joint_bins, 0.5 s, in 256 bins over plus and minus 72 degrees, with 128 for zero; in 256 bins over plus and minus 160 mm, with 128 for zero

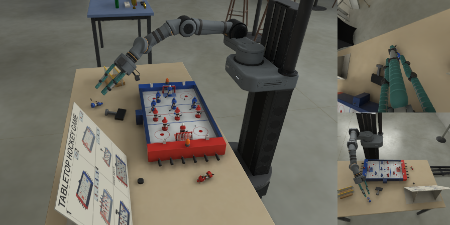R joints 80 -86 74 44 53 21 -78, 808 6 77, 73 35 -59, 47 -88 7, 39. Torso joints 706. Base. Camera 728 1236 739, -17 -82 -55, -98 19 1

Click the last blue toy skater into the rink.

130 128 141 106 120 139 96 78 128 128 128 128
